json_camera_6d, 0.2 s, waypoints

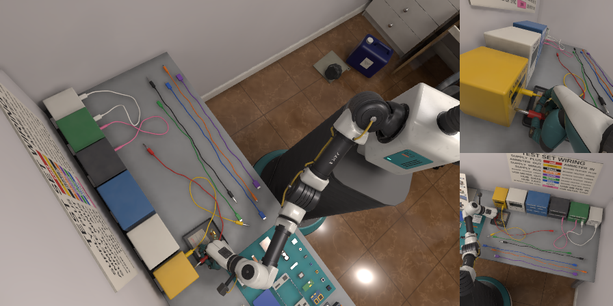R -93 375 1027, -52 45 73, -51 -84 16, 2, tips 17 34 107, 20 56 108, 7 45 62, -10 43 56, -22 42 51. Base. Camera 1118, 18 -29 -94
{"arm": {"position": [-0.093, 0.375, 1.027], "rotation": [-0.686, 0.286, -0.669, -0.511, -0.844, 0.163], "gripper": 0.002, "thumb": [0.017, 0.034, 0.107], "index": [0.020, 0.056, 0.108], "middle": [0.007, 0.045, 0.062], "ring": [-0.010, 0.043, 0.056], "little": [-0.022, 0.042, 0.051]}, "base": [0.000, 0.000, 0.000]}

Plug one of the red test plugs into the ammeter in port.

{"arm": {"position": [-0.096, 0.378, 1.026], "rotation": [-0.678, 0.289, -0.675, -0.518, -0.840, 0.161], "gripper": 0.000, "thumb": [0.019, 0.044, 0.102], "index": [0.021, 0.047, 0.103], "middle": [0.007, 0.045, 0.062], "ring": [-0.010, 0.043, 0.055], "little": [-0.021, 0.042, 0.051]}, "base": [0.000, 0.000, 0.000]}
